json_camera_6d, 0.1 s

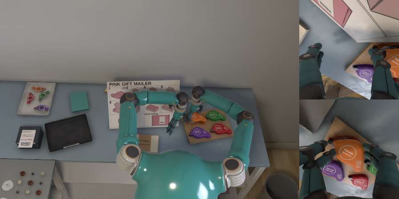R 269 101 1969, 0 60 80, 63 -62 47, 65, tips 0 -40 145, 12 39 146, -12 44 146. L 170 156 1921, -3 69 72, 74 -47 48, 116, tips 0 60 150, 12 -74 147, -12 -74 147. Base. Camera 1652, 3 -62 -79
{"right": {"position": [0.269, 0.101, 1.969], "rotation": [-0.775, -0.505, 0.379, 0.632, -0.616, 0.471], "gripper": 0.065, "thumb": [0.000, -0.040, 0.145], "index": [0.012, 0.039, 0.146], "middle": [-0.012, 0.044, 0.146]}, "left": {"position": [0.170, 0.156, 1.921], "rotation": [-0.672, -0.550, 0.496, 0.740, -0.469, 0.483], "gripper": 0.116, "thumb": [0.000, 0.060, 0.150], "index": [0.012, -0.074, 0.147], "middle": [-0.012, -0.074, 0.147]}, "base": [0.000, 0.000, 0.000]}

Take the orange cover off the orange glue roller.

{"right": {"position": [0.269, 0.099, 1.967], "rotation": [-0.771, -0.511, 0.380, 0.637, -0.609, 0.473], "gripper": 0.050, "thumb": [0.000, -0.014, 0.139], "index": [0.012, 0.018, 0.142], "middle": [-0.012, 0.024, 0.144]}, "left": {"position": [0.170, 0.154, 1.918], "rotation": [-0.675, -0.548, 0.493, 0.734, -0.437, 0.520], "gripper": 0.108, "thumb": [0.000, 0.056, 0.151], "index": [0.012, -0.074, 0.147], "middle": [-0.012, -0.074, 0.147]}, "base": [0.000, 0.000, 0.000]}
